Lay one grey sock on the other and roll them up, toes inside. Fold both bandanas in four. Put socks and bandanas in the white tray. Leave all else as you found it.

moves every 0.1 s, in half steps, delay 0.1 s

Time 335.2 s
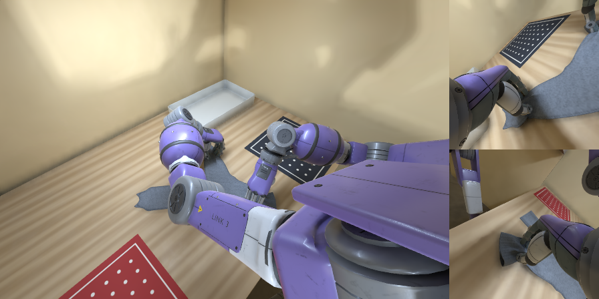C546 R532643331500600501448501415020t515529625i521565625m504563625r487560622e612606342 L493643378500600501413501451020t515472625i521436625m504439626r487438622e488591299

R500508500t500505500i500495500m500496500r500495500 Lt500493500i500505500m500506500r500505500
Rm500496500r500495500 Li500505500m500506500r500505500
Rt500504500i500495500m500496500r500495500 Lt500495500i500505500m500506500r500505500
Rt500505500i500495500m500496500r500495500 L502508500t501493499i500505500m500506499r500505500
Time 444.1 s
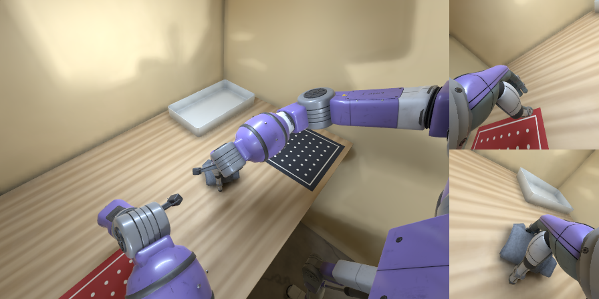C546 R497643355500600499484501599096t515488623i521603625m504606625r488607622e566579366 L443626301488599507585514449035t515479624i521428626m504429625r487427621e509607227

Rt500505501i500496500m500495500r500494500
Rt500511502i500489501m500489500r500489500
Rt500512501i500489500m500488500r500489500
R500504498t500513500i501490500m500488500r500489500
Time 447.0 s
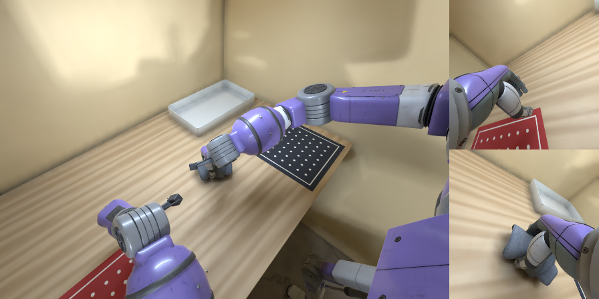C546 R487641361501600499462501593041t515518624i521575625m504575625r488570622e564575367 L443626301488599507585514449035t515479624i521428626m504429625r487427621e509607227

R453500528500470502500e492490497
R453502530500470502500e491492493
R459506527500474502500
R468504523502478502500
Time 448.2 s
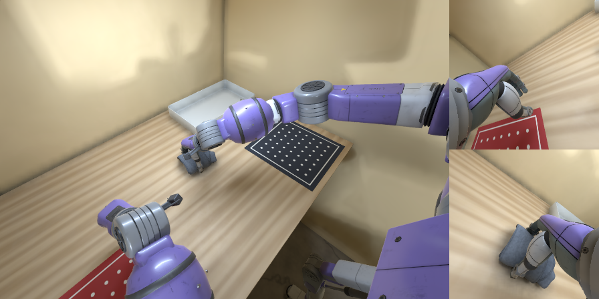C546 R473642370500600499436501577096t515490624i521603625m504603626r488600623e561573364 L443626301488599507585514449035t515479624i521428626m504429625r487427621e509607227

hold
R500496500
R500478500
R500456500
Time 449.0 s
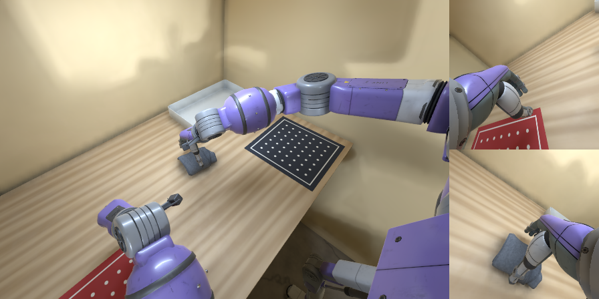C546 R474630369500600499436501577096t515487623i521606624m504607625r488607621e563566369 L443626301488599507585514449035t515479624i521428626m504429625r487427621e509607227

R533464471e518482526
R533476469
R520488480
hold
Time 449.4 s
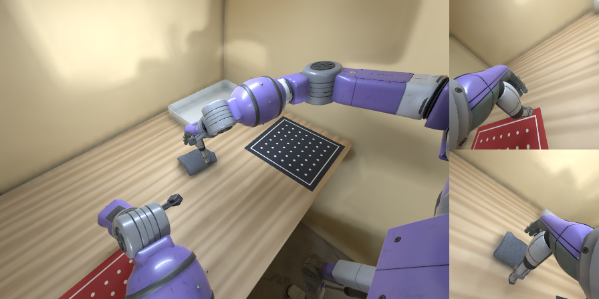C546 R480622363500600500436500577096t515487623i521606624m504607625r488607621e566564373 L443626301488599507585514449035t515479624i521428626m504429625r487427621e509607227

hold
hold
hold
R502502496500498500500
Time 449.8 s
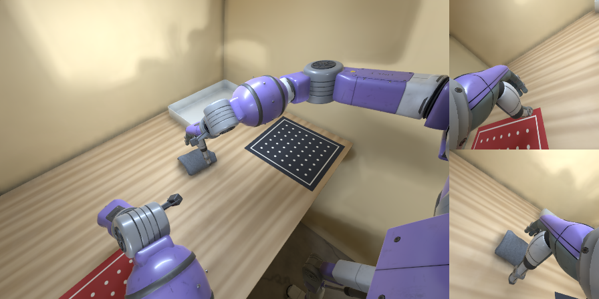C546 R481622363500600499436501577096t515487623i521606624m504607625r488607621e566564373 L443626301488599507585514449035t515479624i521428626m504429625r487427621e509607227

R503502484498492498500e504512498
R505504470494486495500e507528495
R506504456492480495500e509540493
R508502451492472497500e513552491
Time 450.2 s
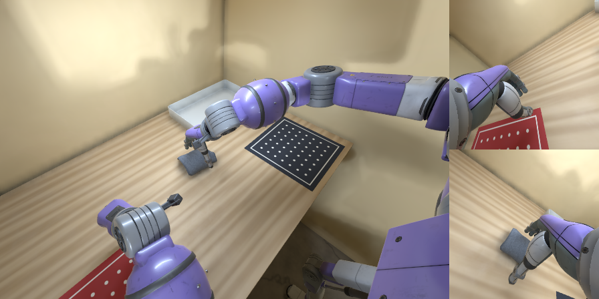C546 R482622358503600497431504572096t515487623i521606624m504607625r488607621e567567373 L443626301488599507585514449035t515479624i521428626m504429625r487427621e509607227

R512498451492468497500e519562488
R518494459492468497500e524568482
R521492470492468499500e530574479
R527490488494470501500e536576475
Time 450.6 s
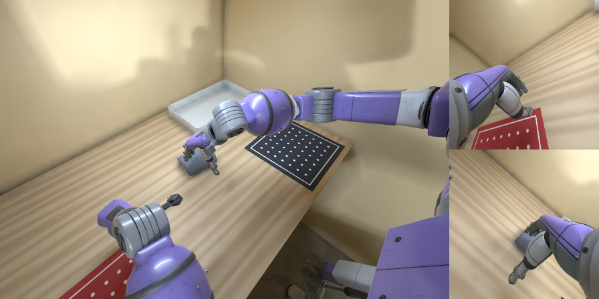C546 R485621348506599491414510551096t515487623i521606624m504607625r488607621e573583369 L443626301488599507585514449035t515479624i521428626m504429625r487427621e509607227

R535492509498474502500e542574474
R542496528500480502500e547568472
R548504542502484502500e549566468
R554508551504488500500e547558468
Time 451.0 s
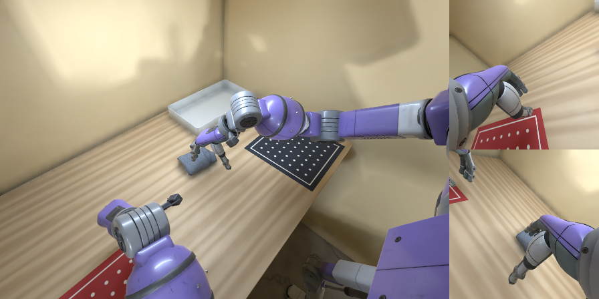C546 R494620353505599491407508536096t515487623i521606624m504607625r488607621e583599363 L443626301488599507585514449035t515479624i521428626m504429625r487427621e509607227

R558514553506492499500e545548470
R552514549506494497500e538536475
R548516542506496497500e532530479
R536512529504498496500e521520486
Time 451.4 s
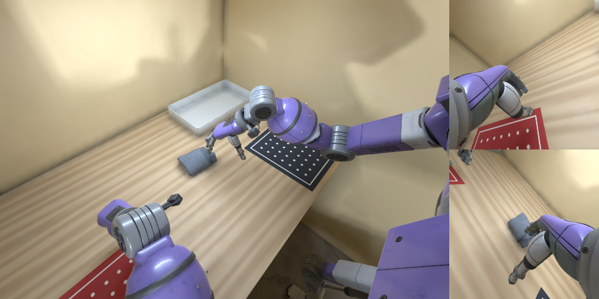C546 R506623364507600496405508531096t515487623i521606624m504607625r488607621e592608357 L443626301488599507585514449035t515479624i521428626m504429625r487427621e509607227

R519506516e511510493
R507502507502500498500e502502496
hold
hold
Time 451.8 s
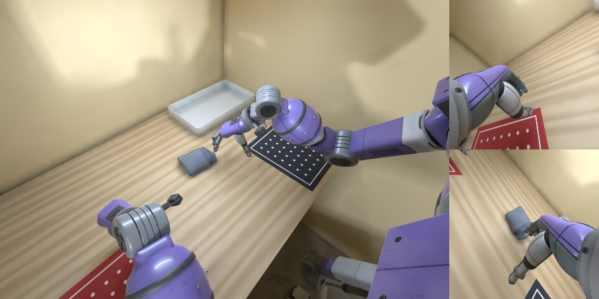C546 R509624366508600497405509531096t515487623i521606624m504607625r488607621e593609356 L443626301488599507585514449035t515479624i521428626m504429625r487427621e509607227

hold
B496499496
B485498484
B470496469
B456494456
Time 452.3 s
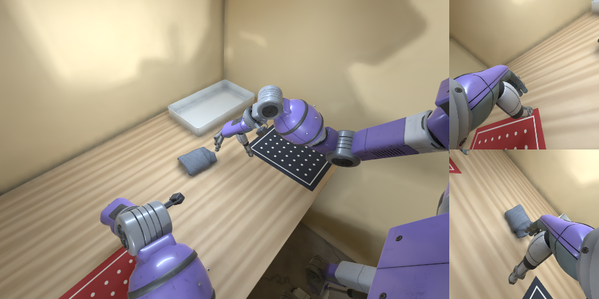C546 R515625367509600497407509534096t515487623i521606624m504607625r488607621e603609353 L447626305489599507583514446035t515478624i521428626m504429625r487427621e513607228

B448494448
B448494447
B453494452
B464495463
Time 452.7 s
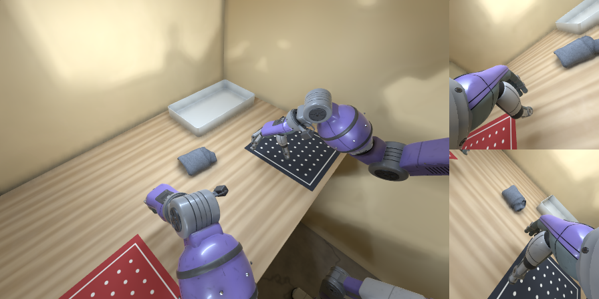C546 R550624365507600496413509548096t515487623i521606624m504607625r488607621e634609338 L473625314489599509574514434035t515479624i521428626m504429625r487427621e525607229

B478497477
hold
hold
hold
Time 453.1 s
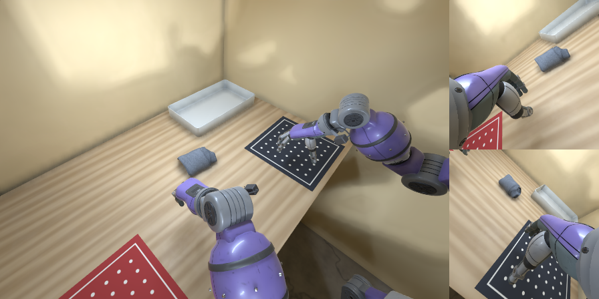C546 R562624363507600496416508553096t515487623i521606624m504607625r488607621e641609333 L482625316490599510570514430035t515479624i521428626m504429625r487427621e529607229

hold
hold
hold
hold
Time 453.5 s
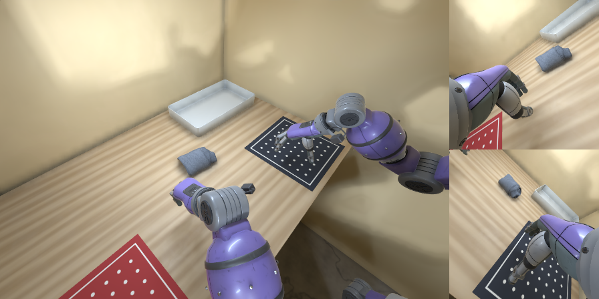C546 R562624364507600495416509553096t515487623i521606624m504607625r488607621e641609334 L482626317490599510570514430035t515479624i521428626m504429625r487427621e528607229

R498522502t500502501i500495502m500498500r500497500 L512500479t500501500i500499500m500498500r500499500
R498544504t500507502i500488502m500492500r500492500 L524500456500498500500t500506500i500493500m500493500r500494500
R498552502t500512501i500485501m500488500r500487500 L534504437500496500500t500507500i500493500m500493500r500493500
R498548502t500513501m500488500r500487500 L539508425500496500500
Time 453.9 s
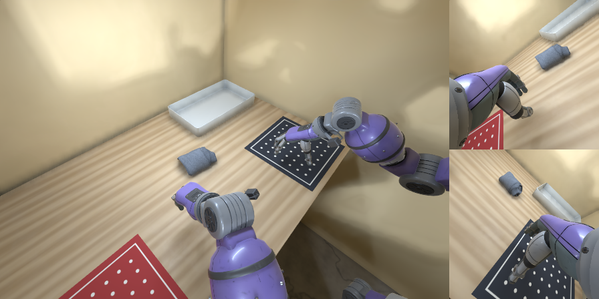C546 R561630364508600495416509553092t515492624i521596626m504601625r488601621e643611332 L485626310490599510571514431043t514482624i521424626m504424626r487424621e532608220

R498528500i500492499m500488500r500487500 L541516423500496500500
R500512500i500489500m500488500r500487500 L541524425
Ri500488500m500488500r500487500 L534524439498496500500
Rt500502498i500488500m500488500r500488500 L524522456
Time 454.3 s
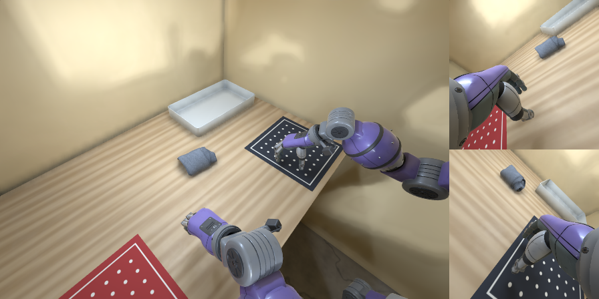C546 R561636364507600495416509553065t515504626i521582626m504585625r488583621e643612330 L494630294489599510572515432049t514485624i521421626m504421625r487420621e541608203

Rt500508499i500489500m500488500r500489500 L512514477
Rt500510500i500495500m500495500r500495500
Rt500512500i500496500m500494500r500496500
Rt500512500
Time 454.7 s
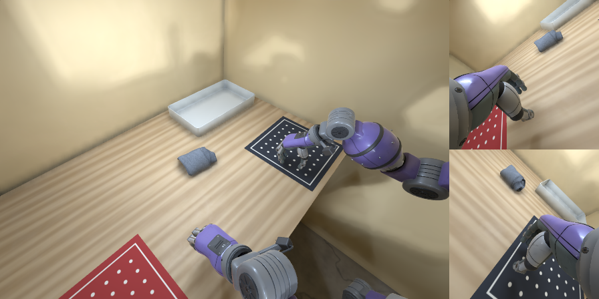C546 R561636364507600495416509553045t515512625i521571626m504573626r488571621e643612330 L496632290489599509573514433049t514485624i521421626m504421625r487420621e543608200

Rt500501500m500499500
Rt500504499i500496499m500497499
R500502500t500503500i501500500m500499500
R502514500t500505500i500501500
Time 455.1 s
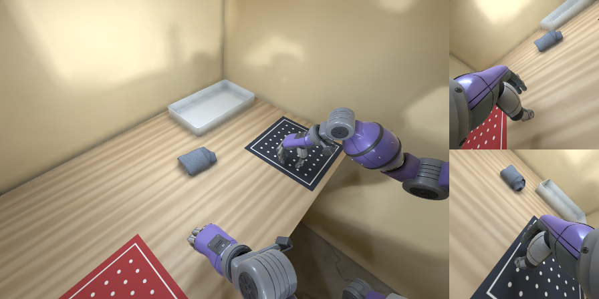C546 R561636364507600495416509553034t515520624i521567625m504569625r488570621e644612330 L496632290489599509573514433049t514485624i521421626m504421625r487420621e543608200

R502528500t500503500i499500500m500499500
R502534500t500508498i499496499m500498499
R504532500t500501500i500501500m500501500
R502522500
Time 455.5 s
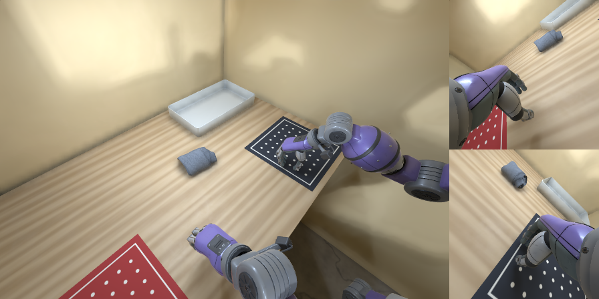C546 R561641364508600495416509553026t515526623i520566625m504568625r488570621e645613329 L496632290489599509573514433049t514485624i521421626m504421625r487420621e543608200

R500510500
R500506498
R499506494
R486506475i501503501
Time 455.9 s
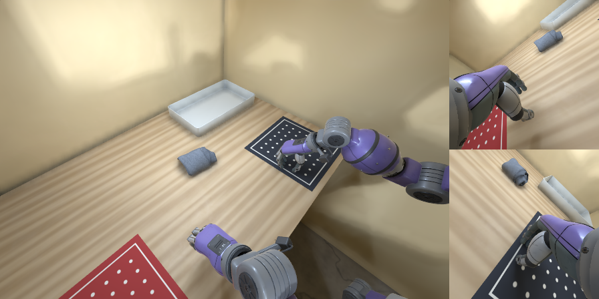C546 R561643364507600496416508553029t515524624i521567625m504569625r488569621e645613328 L496632290489599509573514433049t514485624i521421626m504421625r487420621e543608200

R470506453
R459506436i501503501
R456506430i501504501
R454506428 L500500500
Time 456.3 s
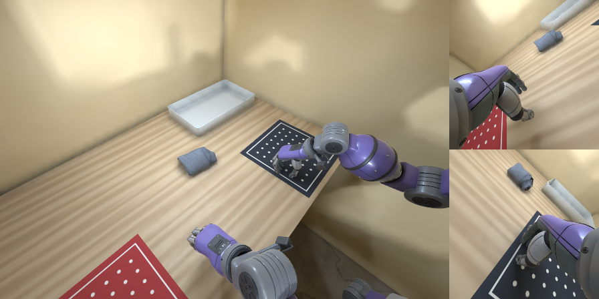C546 R555643355507600496416508553030t515524624i521568625m504569625r488569621e640615323 L496632290489599509573514433049t514485624i521421626m504421625r487420621e543608200

R456506428
R456504428i500504501
R454504430
R454506430
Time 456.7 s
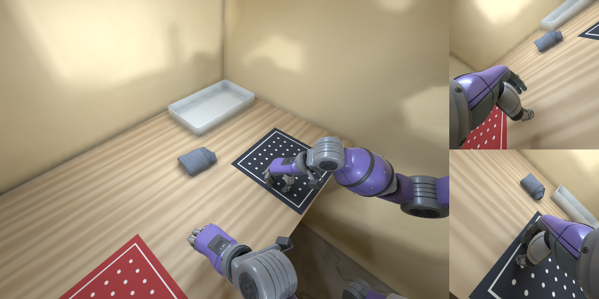C546 R545643339507600496416508553031t515524624i521569625m504570625r488569621e632616316 L497632290489599509573514433049t514485624i521421626m504421625r487420621e543608200

R456506430
R456506430
R456506430
R461504436
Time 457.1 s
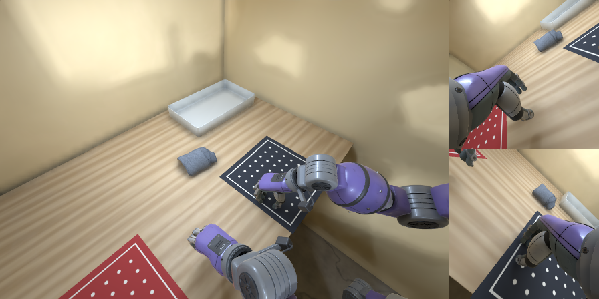C546 R535643325507600496416508553031t515524624i521570625m504570625r488569621e623615308 L497632290489599509573514433049t514485624i521421626m504421625r487420621e543608200

R467504445
R479504466
R493504487
Ri501501500
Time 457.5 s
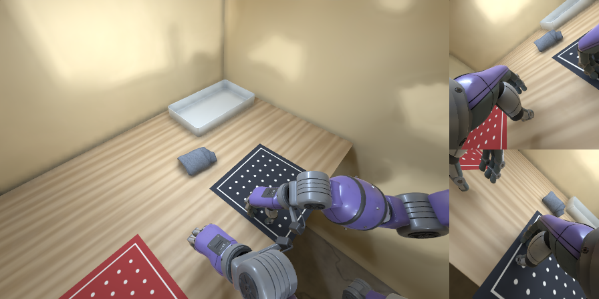C546 R530643315507600496416508553031t515524624i521570626m504570625r488569621e619614304 L496632290489599509573514433049t514485624i521421626m504421625r487420621e543608200

hold
hold
R505504494498502500500
R507504493
Ri500500501
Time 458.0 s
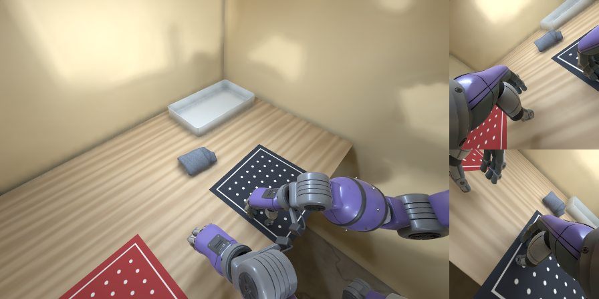C546 R530643315506600495416508554032t515524624i522571625m504570625r488569621e620614303 L496632290489599509573514433049t514485624i521421626m504421625r487420621e543608200

R502504498500500498500
Ri500498500
hold
R502500500
R504482500i500499500e496494518
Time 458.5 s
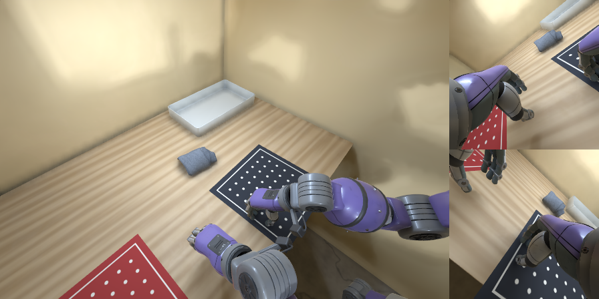C546 R530643314507600495416508554031t515524624i521570626m504570625r488569621e620614303 L496632290489599509573514433049t514485624i521421626m504421625r487420621e543608200

R510464503500500500500t500497500i500502500m500503500r500503500e501492534 L506500503500500498500
R531462513505502507500t500492500i500508500m500508500r500509500e530502549 L529500511497500494500
R557472519513504515500t500491500i500510500m500509500r500510500e565512560 L559500519493500491500
R580484525516506522500e597518559 L582500527489500489500
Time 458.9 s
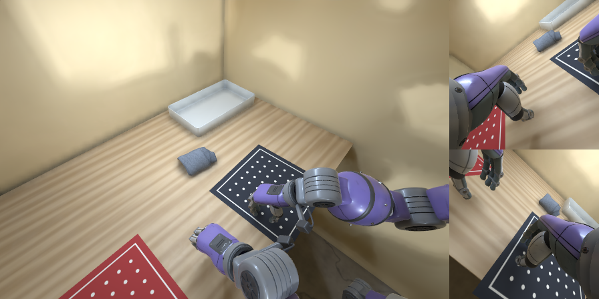C546 R535636316503600499417503555041t515519624i522575626m504575625r488576621e627615313 L501632291493599507573510433049t514485624i521421626m504421625r487420621e544610203

R594492530518506524500e617522537 L592498532485500485500
R597496533518506524500e629522513 L597500535485500483500
R596494531520508524500e633514496 L595500533485500485500
R599494533520508524500e639502492 L590500524487500487500
